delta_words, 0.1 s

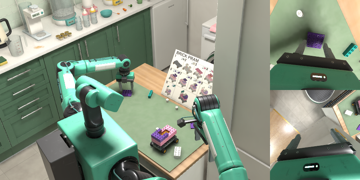R 190 962 934, 0 100 0, -28 0 96, 110. L -157 1270 1789, 0 100 -1, 99 0 -14, 62. Base. Camera 1314, -5 58 81, 100 8 0

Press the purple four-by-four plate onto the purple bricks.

R right 0 L down 12 tipaway 0 B500500500
